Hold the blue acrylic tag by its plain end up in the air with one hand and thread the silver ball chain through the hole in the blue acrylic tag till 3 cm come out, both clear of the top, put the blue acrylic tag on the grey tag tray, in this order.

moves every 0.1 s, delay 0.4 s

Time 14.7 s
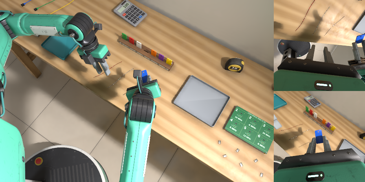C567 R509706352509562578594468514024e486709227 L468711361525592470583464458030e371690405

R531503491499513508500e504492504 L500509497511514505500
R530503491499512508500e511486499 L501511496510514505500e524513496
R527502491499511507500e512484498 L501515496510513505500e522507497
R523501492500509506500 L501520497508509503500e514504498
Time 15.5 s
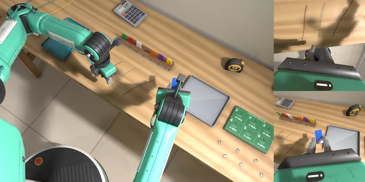C567 R537709346521569570597493478024e490703227 L469721359502600496561496421030e391686409

hold
hold
L500498499501500500500
hold
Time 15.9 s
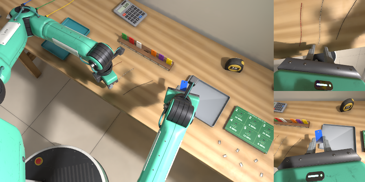C567 R544710344523571567595499469024e491700228 L469732359500600499558499418030e391689408

hold
L499505500500500500486
L499511501
L499515502500499500500
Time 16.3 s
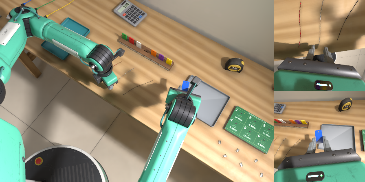C567 R545710344523571567595500468024e491700228 L469733359500600500558499418030e390689407

L499515502
L499512501
L499507500
hold
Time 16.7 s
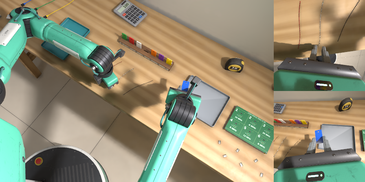C567 R545710344523571567595500468024e491700228 L469736359500600500558500418016e390690407

hold
hold
L500502499500500500497
hold
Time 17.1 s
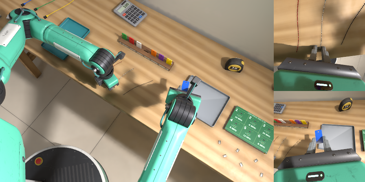C567 R545710344523571567595500468024e491700228 L469741360500600500558500419016e389691407

R500499499
L500502499500500500497
hold
L500502499500500500497
hold
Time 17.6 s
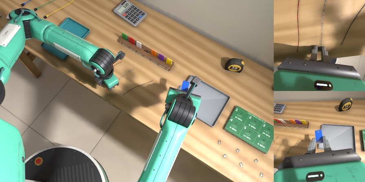C567 R545710344523571567595500468024e491700229 L469741360500600500559500419014e389691407

L500502499500500499497
hold
L499502499500500500500
hold
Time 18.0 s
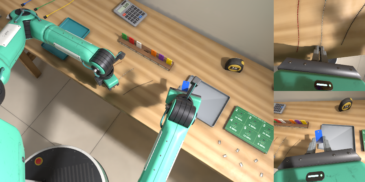C567 R545710344523571567595500468024e491700229 L469741360499600500558501419005e389691407

hold
L503495502500501499500
L508489506500502498500
L513481511500505497500
L515476514499507496500
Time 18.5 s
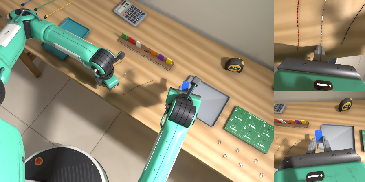C567 R545710344523571567595500468024e491700229 L469741360500600500558500419000e389691407

L520470519499509494500
L524467522499511493500
L525466522500512492500
L524467521500512492500
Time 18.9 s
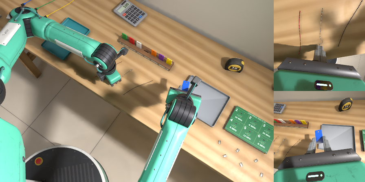C567 R545710344523571567595500468024e491700229 L473736364503600500554498416000e390689407

L520471519499512492500
L517476516499512492500
L513482512500512492500
L509486509500512492500
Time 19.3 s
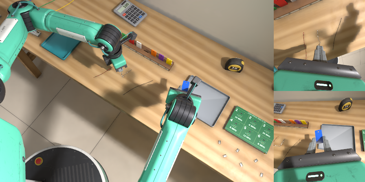C567 R545710344523571567595500468024e491700228 L482724372511599497541493409000e392684410

L507489507499511493500
L506490506499510494500
L505489504500508495500
L503489502500506496500
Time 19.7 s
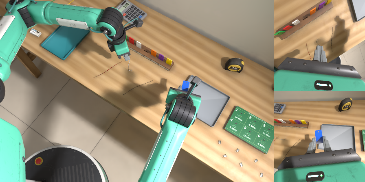C567 R545710344523571567595500468024e491700228 L491713380523597493521488403000e392680411

L502486500500504497500
L502482498500502498500
L504477496500502498500
L507474494499504498500
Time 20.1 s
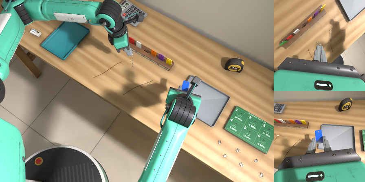C567 R545710344523571567595500468024e491700228 L493709382529595488506486401000e389677412

L512472491499506497500
L517472489500508495500
L522473485500510493500
L526473483499512492500
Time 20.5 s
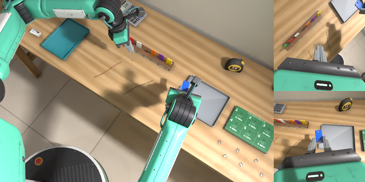C567 R545710344523571567595500468024e491700228 L495701382532594487502485401000e391676412

L529475482499513492500
L531476481499514491500
L532479480499514491500
L532482479499515491500
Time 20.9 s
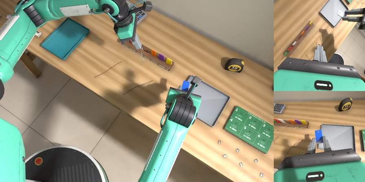C567 R545710344523571567595500468024e491700228 L503690377537591481487485402000e401679410

L532485479499515490500
L532488479499515490500
L531493480499514490500
L530496480499514490500
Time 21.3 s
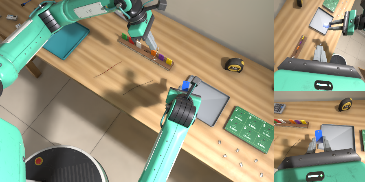C567 R545710344523571567595500468024e491700228 L517681369543586471466486407000e416683406

L528498481499513491500e526509482
L526499483499512492500
L523499485500511493500
L518499487500509494500
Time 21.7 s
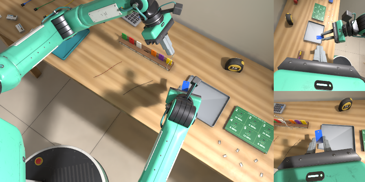C567 R545710344523571567595500468024e491700228 L531677361547579460444491417000e429685400

L513499490500506495500
L509499493499504497500
L505498495500503498500
L502498496
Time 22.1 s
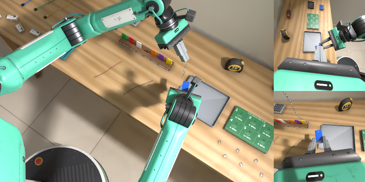C567 R545710344523571567595500468024e491700228 L542677354547573451430497429000e439687394

L500498498500500499500
hold
L499499499
hold
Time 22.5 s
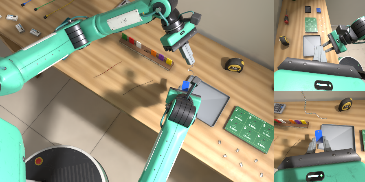C567 R545710344523571567595500468024e491700228 L546677352546571447425500434000e442688391

hold
hold
hold
hold
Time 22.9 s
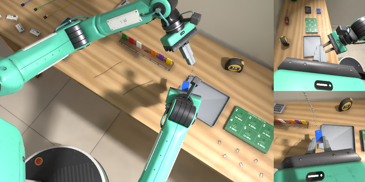C567 R545710344523571567595500468024e491700228 L546677352547571447425500433000e442688391

hold
hold
hold
hold
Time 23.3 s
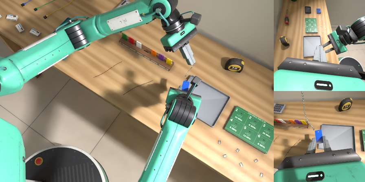C567 R545710344523571567595500468024e491700228 L546677352547571447425500433000e442688391

hold
hold
hold
hold
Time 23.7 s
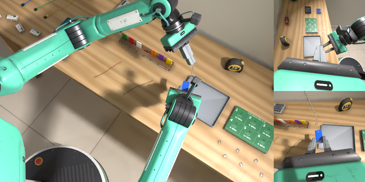C567 R545710344523571567595500468024e491700228 L546677352547571447425500433000e442688391

hold
R500497497
R501496496
R501495495
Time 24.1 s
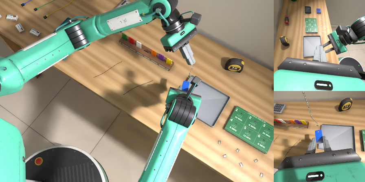C567 R545710344523571567595500468024e491700228 L546677352547571447425500433000e442688391

R501495496
hold
hold
hold
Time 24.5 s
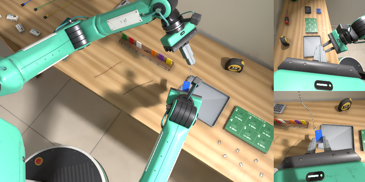C567 R546709343523571567595500468024e492700228 L546677352547571447425500433000e442688391

hold
hold
hold
hold
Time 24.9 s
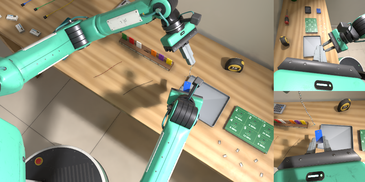C567 R546708342523571567595500468024e492699227 L546677352547571447425500433000e442688391

hold
hold
hold
hold
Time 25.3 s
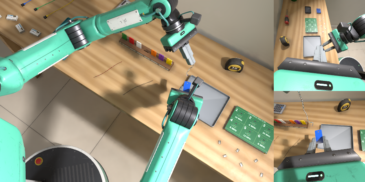C567 R546708342523571567595500468024e492699227 L546677352547571447425500433000e442688391

hold
hold
hold
hold
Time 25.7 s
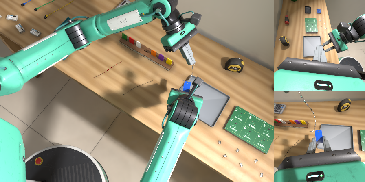C567 R546708342523571567595500468024e492699227 L546677352547571447425500433000e442688391

hold
hold
hold
hold
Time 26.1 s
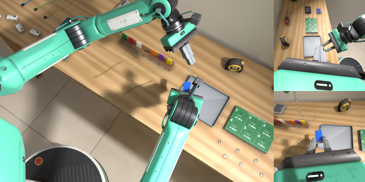C567 R546708342523571567595500468024e492699228 L546677352547571447425500433000e442688391

hold
hold
hold
hold
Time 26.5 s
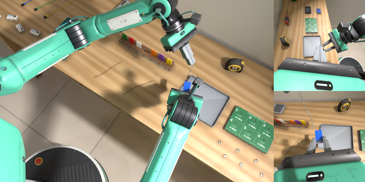C567 R546708342523571567595500468024e492699228 L546677352547571447425500433000e442688391

hold
hold
hold
hold
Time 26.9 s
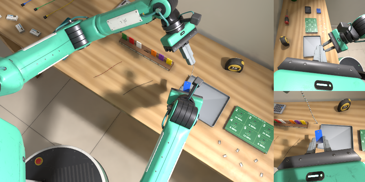C567 R546708342523571567595500468024e492699227 L546677352547571447425500433000e442688391

hold
hold
hold
hold
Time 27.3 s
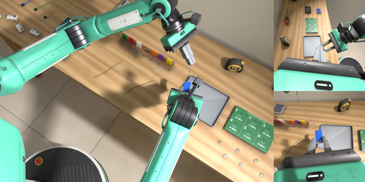C567 R546708342523571567595500468024e492699227 L546677352547571447425500433000e442688391

hold
hold
hold
hold
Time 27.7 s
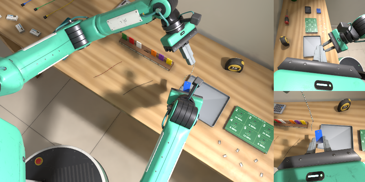C567 R546708342523571567595500468024e492699227 L546677352547571447425500433000e442688391

hold
hold
hold
hold
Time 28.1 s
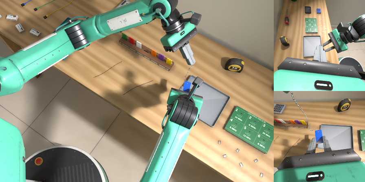C567 R546708342523571567595500468024e492699227 L546677352547571447425500433000e442688391

hold
hold
hold
hold
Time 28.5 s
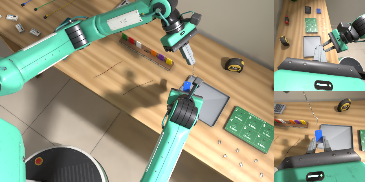C567 R546708342523571567595500468024e492699227 L546677352547571447425500433000e442688391

hold
hold
hold
hold
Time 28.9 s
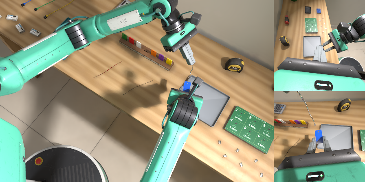C567 R546708342523571567595500468024e492699227 L546677352547571447425500433000e442688391

hold
hold
hold
hold
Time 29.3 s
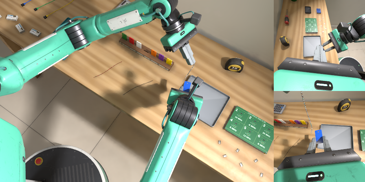C567 R546708342523571567595500468024e492699227 L546677352547571447425500433000e442688391

hold
hold
hold
hold
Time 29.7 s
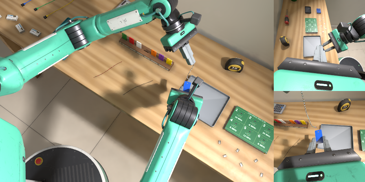C567 R546708342523571567595500468024e492699227 L546677352547571447425500433000e442688391

hold
hold
hold
hold
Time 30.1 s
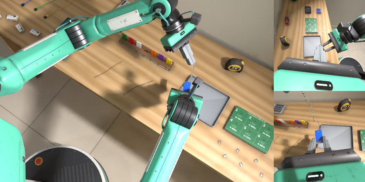C567 R546708342523571567595500468024e492699227 L546677352547571447425500433000e442688391

hold
hold
hold
hold
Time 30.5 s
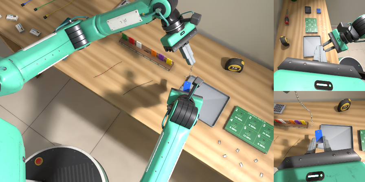C567 R546708342523571567595500468024e492699227 L546677352547571447425500433000e442688391

hold
hold
hold
hold
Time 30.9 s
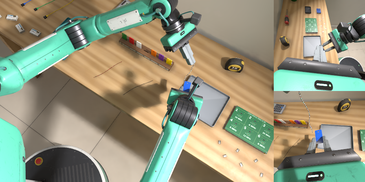C567 R546708342523571567595500468024e492699227 L546677352547571447425500433000e442688391

hold
hold
hold
hold
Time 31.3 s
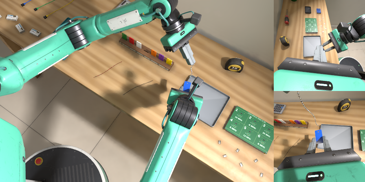C567 R546708342523571567595500468024e492699227 L546677352547571447425500433000e442688391

hold
hold
hold
hold
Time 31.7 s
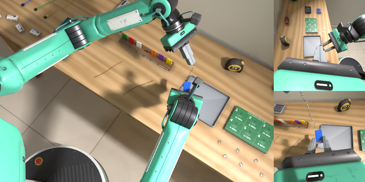C567 R546708342523571567595500468024e492699227 L546677352547571447425500433000e442688391

hold
hold
hold
hold
